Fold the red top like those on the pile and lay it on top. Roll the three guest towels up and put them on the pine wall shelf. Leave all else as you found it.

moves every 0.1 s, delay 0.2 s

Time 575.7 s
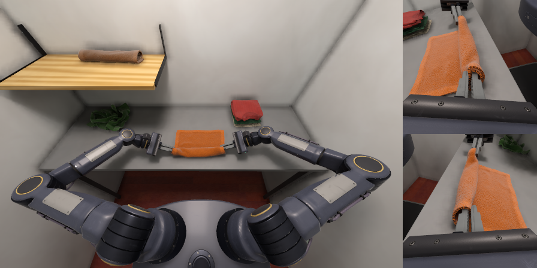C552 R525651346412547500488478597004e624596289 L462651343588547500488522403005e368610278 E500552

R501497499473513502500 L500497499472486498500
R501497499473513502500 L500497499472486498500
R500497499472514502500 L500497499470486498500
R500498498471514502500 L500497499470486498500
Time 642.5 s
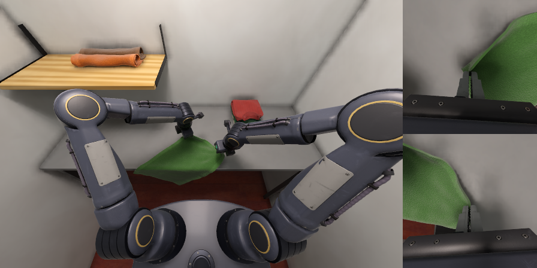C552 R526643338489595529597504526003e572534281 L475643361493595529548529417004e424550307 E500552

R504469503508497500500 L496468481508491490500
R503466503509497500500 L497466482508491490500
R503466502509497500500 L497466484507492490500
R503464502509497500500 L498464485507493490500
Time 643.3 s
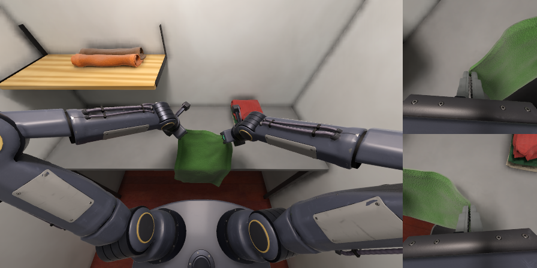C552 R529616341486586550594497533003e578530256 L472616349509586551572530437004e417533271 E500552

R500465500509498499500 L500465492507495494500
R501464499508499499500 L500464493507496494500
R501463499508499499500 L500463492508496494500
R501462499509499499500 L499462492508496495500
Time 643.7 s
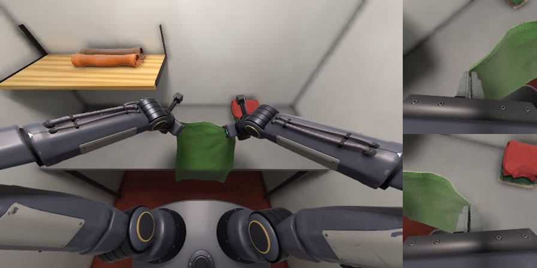C552 R530603341486580558594492534003e579531245 L472603346513580558578529444004e419530254 E500552

R500461499509499499500 L500461492508496495500
R501461499509499498500 L500460494507497495500
R500460500509499498500 L500459494507497494500e509502468
R500459500509499499500 L499459495508497495500
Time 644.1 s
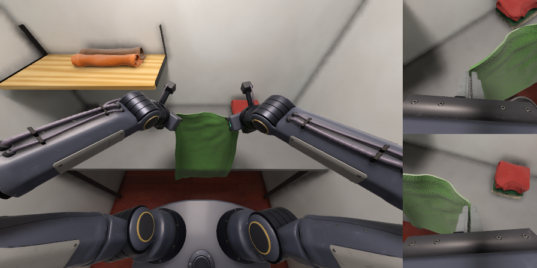C552 R530586341487572569593485534003e581532237 L472585343515571568583528452004e422530239 E500552

R500459499509499499500 L499460495508497496500
R501459500509499499500 L500459496507498496500
R501458500509499499500 L500458497507498496500
R500456500509499499500 L500457498508498496500
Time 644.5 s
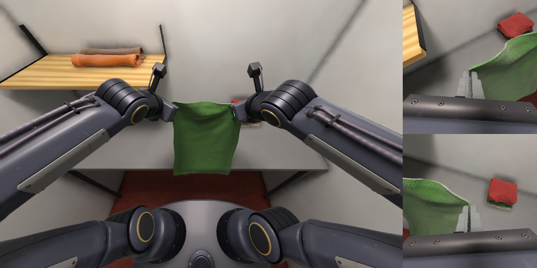C552 R530571341486564576592481533003e582534232 L472571342517564575586528457004e425532229 E500552

R500459499508499499500 L500459498508498497500
R500474500506500499500 L500473499505499498500
R500490500
R500498500501500500500
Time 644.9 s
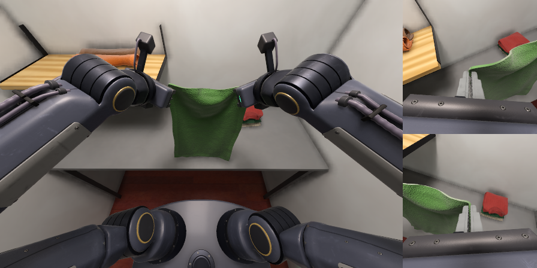C552 R530556341486555582592476531003e583535230 L472555341518555581588528462004e425533225 E500552

hold
hold
hold
hold
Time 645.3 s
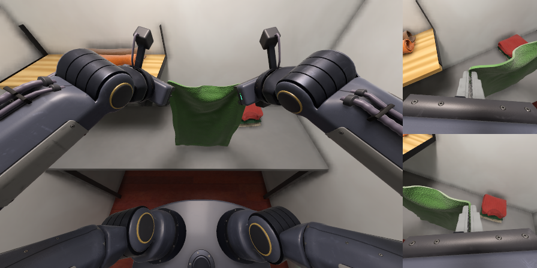C552 R530555341486555582592476532003e583535229 L472555341518555581588528462004e425533225 E500552

R499500500
R499500501
hold
hold
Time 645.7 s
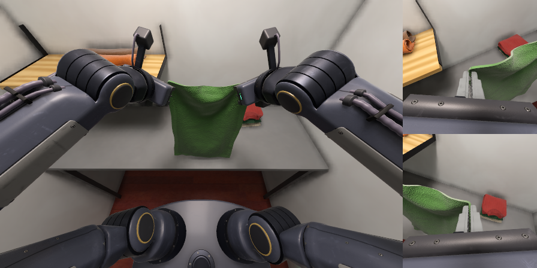C552 R530556341486555582592476532003e583535230 L472555341518555581588528462004e425533225 E500552

hold
L499500499
hold
L500500500
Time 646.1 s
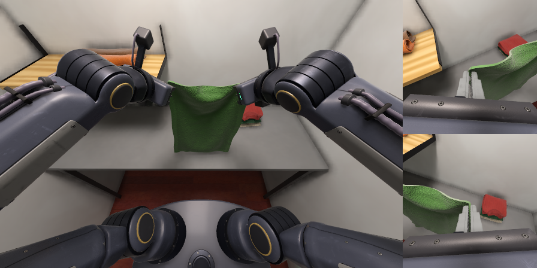C552 R530556341486555582592476532003e583535230 L472556341518555581588528462004e425533225 E500552

R500500498 L500500498
R501501487499502499500 L498501488499498501500
R502502475498504498500 L495502475499497502500
R502504472498505497500 L494504472498496502500
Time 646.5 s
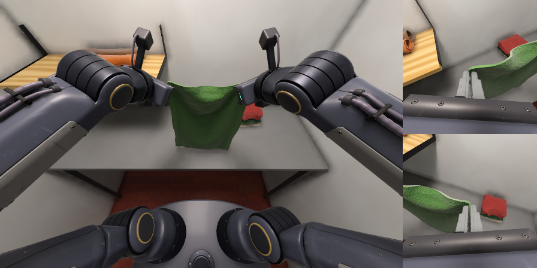C552 R530556340487556582592476531003e583536228 L472556340517556581589528463004e425533223 E500552

R502507478497504497500 L494507478498496502500
R502510488497504497500 L496510488497496502500
R502512494497505497500 L497512494497497503500
R501516503497505497500 L498516503497496503500
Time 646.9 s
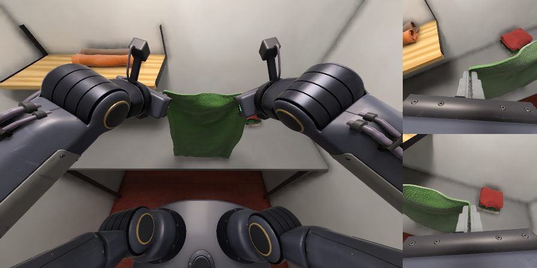C552 R531559331495559581593473525003e583537224 L470559331510559580590530467004e427536216 E500552

R500521512497505497500 L499520512497496503500
R500526521498505497500 L500526521497496502500
R500529527498505497500 L500529527498497502500
R500530529498504497500 L500530529498497502500
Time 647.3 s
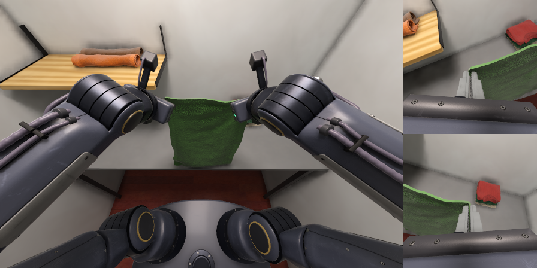C552 R531567335502562579593470520003e581534230 L469567335504562578590532470004e430533220 E500552

R499529529498503498500 L500530529498498502500
R500530529499502498500 L500531529499498502500
R500530529499502498500 L500531528499498502500
R500529527499502498500 L500528527
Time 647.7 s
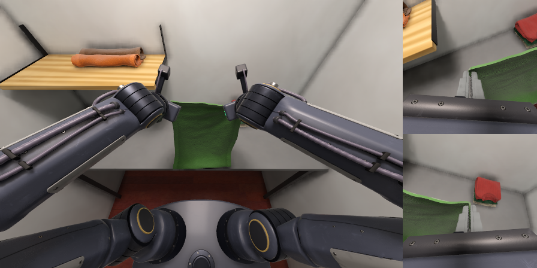C552 R531579347508564577593468517003e579531245 L469579347499564577590534473004e429529236 E500552

R499525525499502499500 L499523525499499500500e450518574
R500521522500502499500 L500520523500499500500e462522566
R501524525500502499500 L501524526500498501500e478522562
R501530530499502499500 L501530531500498502500e488523560
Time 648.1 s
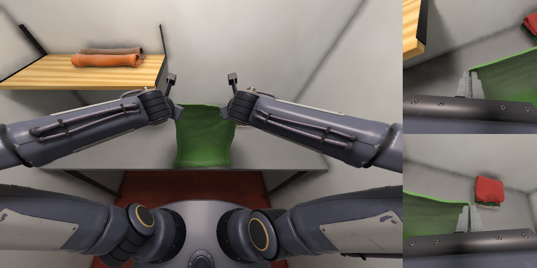C552 R531590357511565575593466515003e578530260 L469590357497566575590534474004e412534264 E500552

R501534535499502498500 L501534535499498502500e494524557
R500534535499502498500 L500534535e498525551
R500533534500502498500 L500533535499499501500
R500533535500502499500 L500534535499499501500
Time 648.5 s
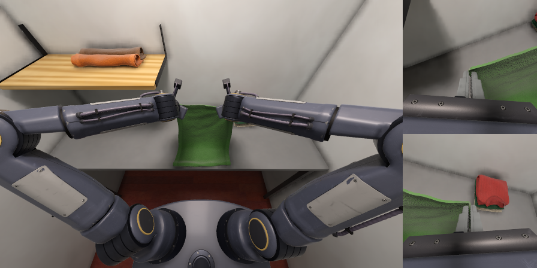C552 R531605373515566574593464513003e575534278 L469605373494567574590536476004e409544287 E500552

R500533536500502499500 L500533535500498501500
R501533536499502499500 L500533535500499501500
R501533534 L500532535500499501500
R501533535500501499500 L500533535499499501500e508530533
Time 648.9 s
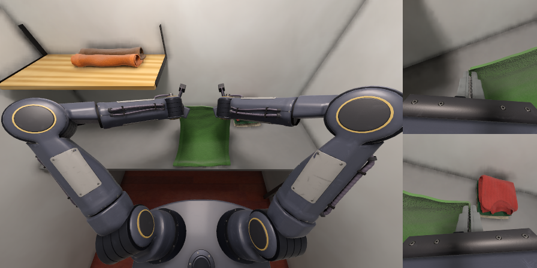C552 R531617386518566573592463511003e571541296 L469618386492567574590537477004e411554303 E500552

R501532534500501499500 L500532534e509531530
R500530533500501499500 L500530533500499501500e509530527
R500529532500501499500 L500529532500499501500
R500528531500501499500 L500528531500499501500
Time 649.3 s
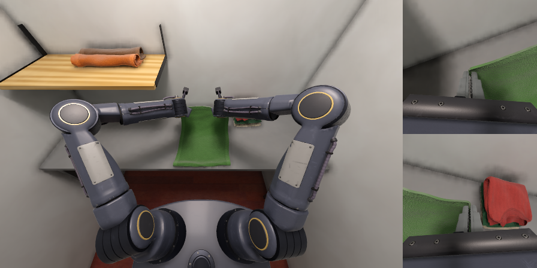C552 R531633402520567572592462510003e567551310 L470633402489568573590538478004e415566315 E500552

R500528531500501499500e490532527 L500528531
R500527529500501499500e491532525 L500527529500499500500
R500526528500501499500 L500525528500499500500
R501523526500501499500 L500523526500499501500
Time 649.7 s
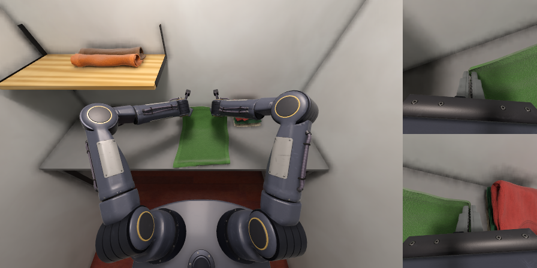C552 R531645415522567571592461509003e562563320 L469645415488569572590538479004e420577323 E500552

R501522525500501499500 L500523525
R500522524500501499500 L500522524
R500521523 L499520523500499500500
R500519522500501499500 L499519522
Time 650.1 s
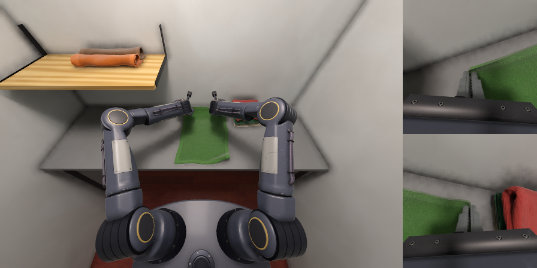C552 R531654425524567570591460508003e558574328 L469654425487569572590539479004e426586329 E500552

R501512514 L501512514
hold
hold
L499499498500500500495
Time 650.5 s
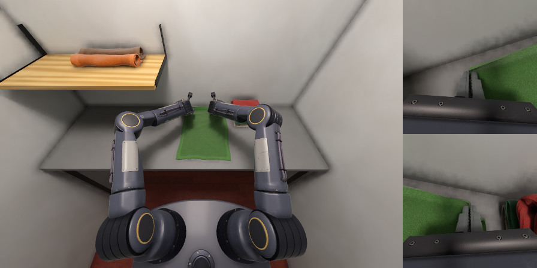C552 R531659430525567570591459507003e555582331 L470659430486569571590539480004e430592331 E500552

hold
L500499499
hold
R500498500 L500498500
